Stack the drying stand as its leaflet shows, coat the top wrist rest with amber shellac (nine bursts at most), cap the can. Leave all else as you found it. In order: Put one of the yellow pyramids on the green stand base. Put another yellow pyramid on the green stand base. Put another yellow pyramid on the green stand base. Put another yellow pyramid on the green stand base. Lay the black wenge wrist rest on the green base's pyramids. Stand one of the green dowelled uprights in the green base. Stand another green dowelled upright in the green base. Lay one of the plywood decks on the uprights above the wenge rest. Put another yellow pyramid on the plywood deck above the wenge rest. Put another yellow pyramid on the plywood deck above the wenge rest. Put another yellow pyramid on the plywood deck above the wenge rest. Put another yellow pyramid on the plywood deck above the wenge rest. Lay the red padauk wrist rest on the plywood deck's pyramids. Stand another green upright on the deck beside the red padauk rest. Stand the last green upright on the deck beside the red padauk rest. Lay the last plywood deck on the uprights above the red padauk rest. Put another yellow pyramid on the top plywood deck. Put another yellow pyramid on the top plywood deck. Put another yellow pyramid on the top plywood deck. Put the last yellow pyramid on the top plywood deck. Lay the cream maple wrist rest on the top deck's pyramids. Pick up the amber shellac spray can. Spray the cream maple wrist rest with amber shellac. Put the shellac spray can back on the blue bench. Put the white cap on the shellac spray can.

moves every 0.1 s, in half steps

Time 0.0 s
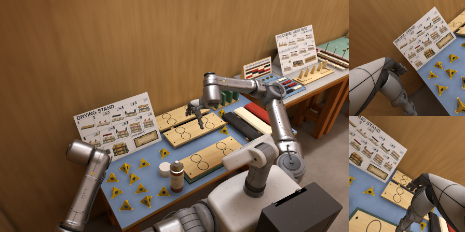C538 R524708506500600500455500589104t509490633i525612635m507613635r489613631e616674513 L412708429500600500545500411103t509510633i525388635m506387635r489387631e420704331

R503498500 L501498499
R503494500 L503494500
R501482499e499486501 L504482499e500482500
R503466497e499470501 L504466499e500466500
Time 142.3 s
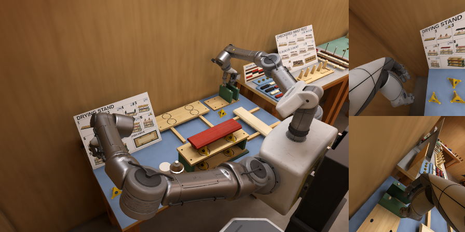C538 R590735638492599493584511553029t515528634i525573636m507574635r489543571e630663564 L428699439500600500595500470039t514477634i526422635m507421635r490457571e481636348

hold
R499498499
R499502499
R499520499501500501500
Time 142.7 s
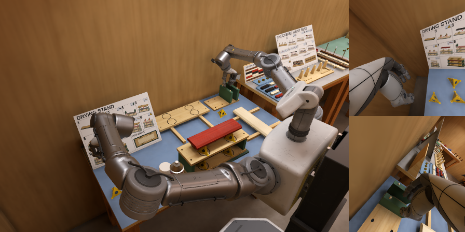C538 R590736638492599494584510553029t515528634i525573636m507574635r489543571e630663564 L428699439500600500595500470039t514477634i526422635m507421635r490457571e481636348

R500538497
R500548497
R500544497
R500526497
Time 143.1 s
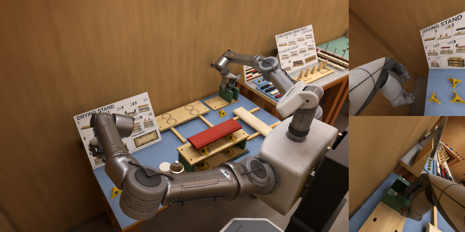C538 R589745638491599494584510553029t515528634i525573636m507574635r489543571e629668564 L428699439500600500595500470039t514477634i526422635m507421635r490457571e481636348

R503510497
hold
hold
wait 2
R501496499
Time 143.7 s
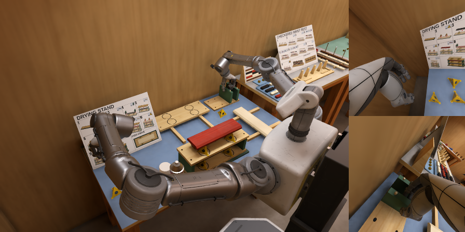C538 R589746638491599494584510553029t515528634i525573636m507574635r489543571e629668564 L428699439500600500595500470039t514477634i526422635m507421635r490457571e481636348

hold
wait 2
Rt501504500i500495500m500496500
Rt501508500i500491500m500493500
Rt502510500i500493500m500490500
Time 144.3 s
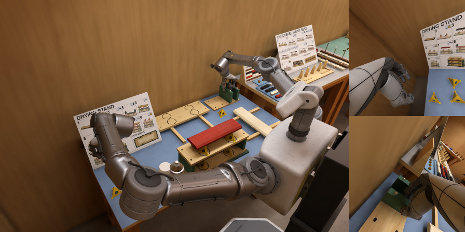C538 R589746638491599494584510553022t515532634i525569636m507570635r489543571e629668564 L428699439500600500595500470039t514477634i526422635m507421635r490457571e481636348

Rt501504500i500493499m500495500
Rt500499500i500498499
Rt501509497i499493498m500496498r500500499
Rt502520493i498490497m499492496r500500497
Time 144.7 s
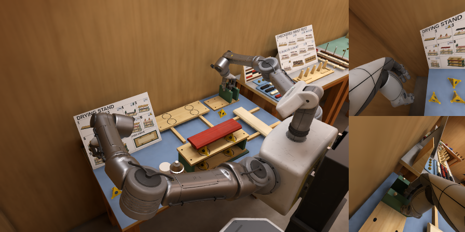C538 R589746638491599494584510553015t516534634i526565636m507566636r489543571e629668564 L428699439500600500595500470039t514477634i526422635m507421635r490457571e481636348

Rt503527490i498487496m499489495
Rt503526490i498487495r500500497
Rt502525491i498486495m500489495r500500497
Rt502525491r500500497
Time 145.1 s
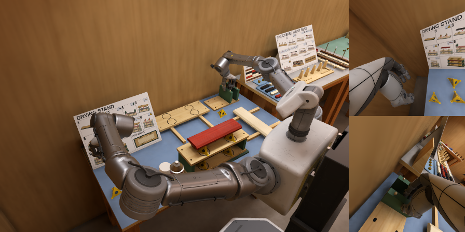C538 R589746638491599494584510553013t516536634i526565636m507565635r489543567e629668564 L428699439500600500595500470039t514477634i526422635m507421635r490457571e481636348

Rt502525491r500500497
R503490497t502525490r500501497
R501478496t502525490r500501497
R497464486t502525491r500501497
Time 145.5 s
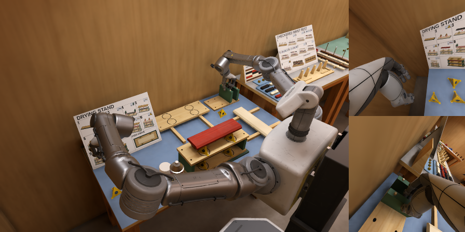C538 R590744638491599495584510553013t516536634i526565636m507565635r489544563e629667564 L428699439500600500595500470039t514477634i526422635m507421635r490457571e481636348

R487454467t502525491
R475446440500498500500t502524491r500501498e511448494
R461440412t502524491r500502499
R451440391t502525491
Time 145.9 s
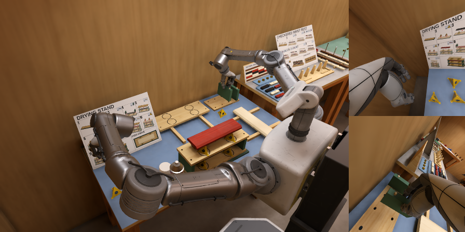C538 R584734627491599495584510554013t516536634i526565636m508565635r489545561e633657563 L428699439500600500595500470039t514477634i526422635m507421635r490457571e481636348

R447442381t502525491r500501499
R447446378t502524491
R447448378t503524491
R446450377499500499500t503525491
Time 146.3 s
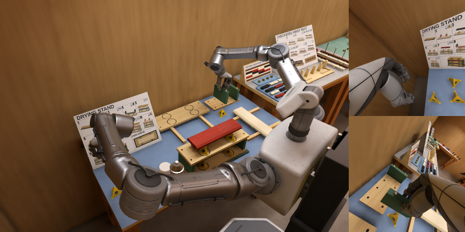C538 R573723603491600496584510554013t516536634i526565636m508565635r489546560e634647561 L428699439500600500595500470039t514477634i526422635m507421635r490457571e481636349

R444450375t503525491
R444450375t503524491
R446450377t503524491e446468480
R446450377t503524491e439462473
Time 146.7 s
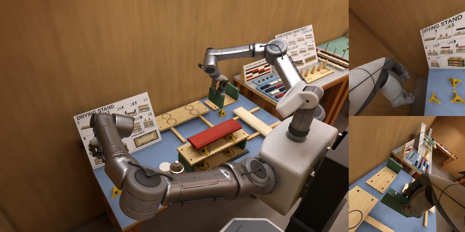C538 R562713578492600496584509554013t516536634i526565636m508565635r489546560e627640558 L428699439500600500595500470039t514477634i526422635m507421635r490457571e481636349

R444448378t503525490e431448461
R446448377497500497500t503525490e425438450
R446448377t503524491e424442446
R444450375t503524491e424444437
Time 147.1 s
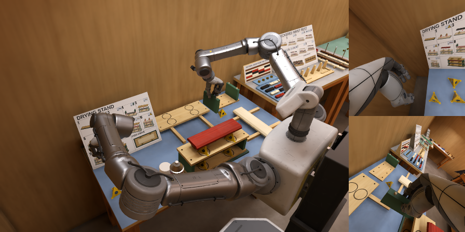C538 R550703553493600496584508554013t516536634i526565636m508565635r489546560e614628549 L428699439500600500595500470039t514477634i526422635m507421635r490457571e481636349

R446450377t503524491e427452437
R447448375t503524491e427450426
R447448378t503524491e430456423
R446450377t503524491e428466422
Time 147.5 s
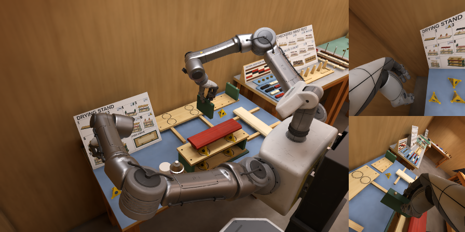C538 R539693528493600496584508554013t516536634i526565636m508565635r489546560e600617534 L428700439500600500595500470039t514477634i526422635m507421635r490457571e481636349

R446450377t503524491e431464410
R447452378500500500500t503524491e434468405
R446452377t503524491e434480408
R447464375t503524491e433498415
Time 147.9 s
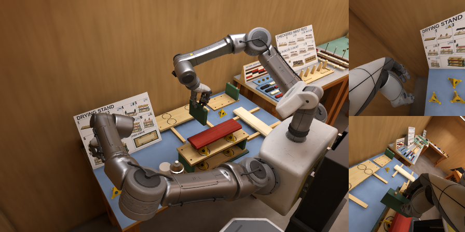C538 R527683503494600497584507553013t516536634i526565636m508565635r489546560e586610516 L428699439500600500595500470039t514477634i526422635m507421635r490457571e481636349

R447484375t503524491e430512415
R451524385t503524491e427530423
R460568405t503524491e428548442
R472602435t503524491e437560464
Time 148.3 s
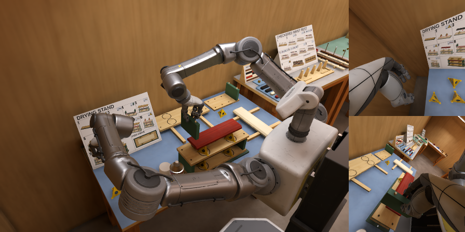C538 R516688480494600497584507554013t516536634i526565636m508565635r489546560e573614500 L428699439500600500595500470039t514477634i526422635m507421635r490457571e481636349

R486616466t503524491e449562486
R497604489t503524491e463554500
R503578497t503524491
R504546499499500501500t503524491
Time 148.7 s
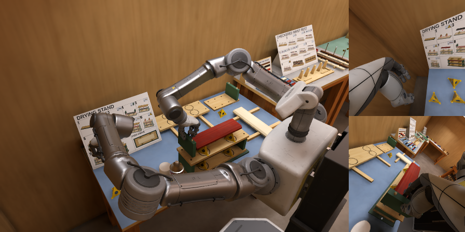C538 R514709475494600496584507554013t516536634i526565636m508565635r489546560e565625499 L428700439500600500595500470039t514477634i526422635m507421635r490457571e481636349

Rt503524491
Rt503524491
Rt503524491
Rt503524491
